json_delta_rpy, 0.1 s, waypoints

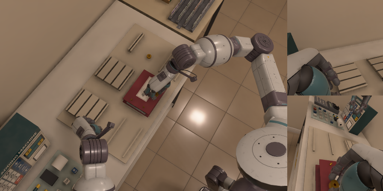R 663 -78 96, 0 0 -100, 37 93 0, 16, tips 22 39 153, 34 75 155, 9 76 155. L 739 260 207, -2 -46 -89, -99 -14 9, 17, tips 21 -39 153, 30 -76 155, 6 -76 155. Base. Camera 413 494 1386, 20 -37 -91, -76 -64 9

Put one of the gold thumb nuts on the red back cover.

{"right": {"position": {"x": 1.2, "y": 16.8, "z": -0.5}, "rotation": {"roll": 0.0, "pitch": 0.0, "yaw": 5.1}, "grip": 0.02, "thumb": {"thumb_x": 2.1, "thumb_y": 10.9, "thumb_z": -3.0}, "index": {"index_x": -1.3, "index_y": -5.6, "index_z": -1.4}, "middle": {"middle_x": 0.4, "middle_y": -4.3, "middle_z": -1.5}}, "left": {"position": {"x": 0.0, "y": -0.2, "z": 1.2}, "rotation": {"roll": -0.1, "pitch": 0.3, "yaw": -0.1}, "thumb": {"thumb_x": 0.1, "thumb_y": 0.4, "thumb_z": -0.2}, "middle": {"middle_x": 0.0, "middle_y": 0.4, "middle_z": 0.0}}, "base": {"forward": 0.2, "left": 0.2, "turn_left": 0.0}}
